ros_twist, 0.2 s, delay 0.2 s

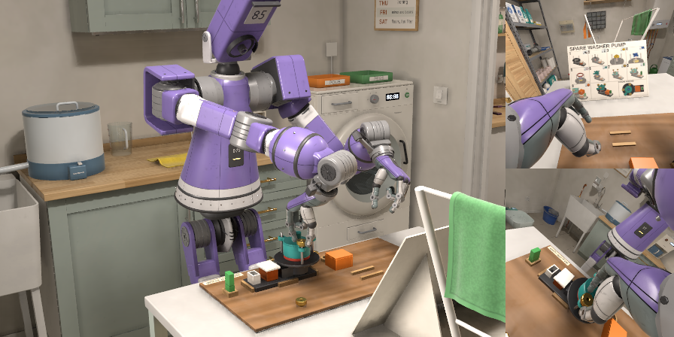R 480 -68 126, 0 0 -100, -99 -15 0, 18, tips 15 24 124, 15 70 125, 6 43 74, -10 40 66. L 483 193 163, 11 -46 -88, -97 -25 0, 23, tips 15 -20 125, 15 -73 126, 7 -43 74, -10 -40 66. Base. Camera 1665 -889 665, -84 49 -24, 51 86 -3

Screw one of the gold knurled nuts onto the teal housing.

right_twist: {linear: {x: 0.005, y: 0.000, z: 0.000}, angular: {x: 0.00, y: 0.01, z: -0.04}}
right_gripper: {position: 0.010}
right_thumb: {thumb_x: 0.000, thumb_y: 0.015, thumb_z: 0.000}
right_index: {index_x: 0.000, index_y: -0.020, index_z: 0.000}
right_middle: {middle_x: 0.000, middle_y: 0.000, middle_z: 0.000}
right_ring: {ring_x: 0.000, ring_y: 0.000, ring_z: 0.000}
left_twist: {linear: {x: 0.000, y: 0.000, z: 0.000}, angular: {x: 0.00, y: 0.00, z: 0.00}}
left_gripper: {position: 0.023}
left_thumb: {thumb_x: 0.000, thumb_y: 0.000, thumb_z: 0.000}
left_index: {index_x: 0.000, index_y: 0.000, index_z: 0.000}
left_middle: {middle_x: 0.000, middle_y: 0.000, middle_z: 0.000}
left_ring: {ring_x: 0.000, ring_y: 0.000, ring_z: 0.000}
cmd_vel: {linear: {x: 0.000, y: 0.000}, angular: {z: 0.00}}
